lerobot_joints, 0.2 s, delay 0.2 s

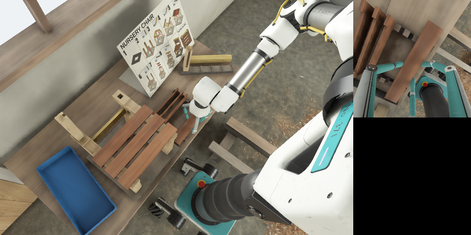R joints 41 51 -108 113 30 -59 -94, 294 -205 0, 0 0 -100, -100 1 0, 56, tips 0 -35 200, 29 19 200, -29 18 200. Torso joints 469. Base. Camera 176 205 966, 18 -36 -92, -79 -60 8
{"j1.pos": 40.6, "j2.pos": 51.1, "j3.pos": -108.0, "j4.pos": 112.6, "j5.pos": 30.1, "j6.pos": -58.8, "j7.pos": -94.1, "grip.pos": 32, "thumb_x.pos": 0.0, "thumb_y.pos": -35.0, "thumb_z.pos": 200.2, "index_x.pos": 28.7, "index_y.pos": 18.5, "index_z.pos": 199.9, "middle_x.pos": -28.8, "middle_y.pos": 18.5, "middle_z.pos": 199.9, "t1.pos": 469.2, "forward.pos": 0.0, "left.pos": 0.0, "turn_left.pos": 0.0}

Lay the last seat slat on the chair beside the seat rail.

{"j1.pos": 40.6, "j2.pos": 51.1, "j3.pos": -108.0, "j4.pos": 112.6, "j5.pos": 30.2, "j6.pos": -58.8, "j7.pos": -94.1, "grip.pos": 21, "thumb_x.pos": 0.0, "thumb_y.pos": -23.2, "thumb_z.pos": 197.1, "index_x.pos": 19.0, "index_y.pos": 9.3, "index_z.pos": 196.5, "middle_x.pos": -19.8, "middle_y.pos": 9.4, "middle_z.pos": 196.6, "t1.pos": 469.2, "forward.pos": 0.0, "left.pos": 0.0, "turn_left.pos": 0.0}
